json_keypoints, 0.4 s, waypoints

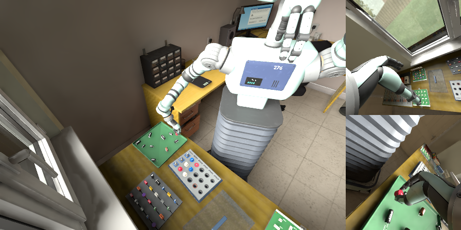R 140 -404 43, 0 0 -100, 46 89 0, 5, tips 13 27 105, 13 53 105, 5 37 57. L 398 -79 740, 0 0 -100, -100 0 0, 81, tips 13 10 103, 18 -89 104, 3 -90 105. Base. Camera 777 -187 875, -67 -25 -70, -30 95 -5
{"right": {"points": [139.6, -403.9, 162.9, 133.9, -415.3, 42.9, 145.4, -393.0, 42.9], "thumb": [12.7, 27.0, 104.9], "index": [13.2, 52.9, 105.4], "middle": [5.3, 36.6, 56.9]}, "left": {"points": [397.8, -79.1, 860.2, 347.2, -79.1, 740.3, 447.8, -79.0, 740.1], "thumb": [12.8, 10.3, 103.3], "index": [17.8, -89.0, 104.3], "middle": [3.4, -89.5, 105.3]}, "base": [0.0, 0.0, 0.000]}

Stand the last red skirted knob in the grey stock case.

{"right": {"points": [254.2, -295.4, 196.8, 254.8, -305.7, 76.9, 254.5, -285.7, 76.8], "thumb": [13.6, 34.5, 103.0], "index": [14.0, 46.3, 103.5], "middle": [5.3, 36.6, 56.5]}, "left": {"points": [399.0, -79.0, 859.9, 348.4, -79.1, 740.0, 449.0, -78.9, 739.7]}, "base": [-0.1, 0.1, 0.000]}
